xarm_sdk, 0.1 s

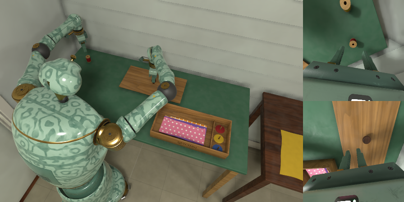R 640 -192 112, 0 -1 -100, 96 27 0, 20. L 675 376 128, 1 -1 -100, 60 80 -1, 55. Base. Camera -149 -529 1035, 55 24 -80, 43 -90 3
right.set_servo_cartesian([640.4, -191.5, 112.0, -179.9, 0.3, 105.6])
right.set_gripper_position(153)
left.set_servo_cartesian([674.6, 375.7, 128.1, -179.7, 0.6, 143.1])
left.set_gripper_position(422)
base.move(0.0, 0.0, 0.0)

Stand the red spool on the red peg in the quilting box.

right.set_servo_cartesian([640.0, -192.8, 112.0, -180.0, 0.2, 105.6])
left.set_servo_cartesian([674.5, 374.4, 127.3, -179.8, 0.5, 143.1])
base.move(-0.1, -0.4, 0.0)
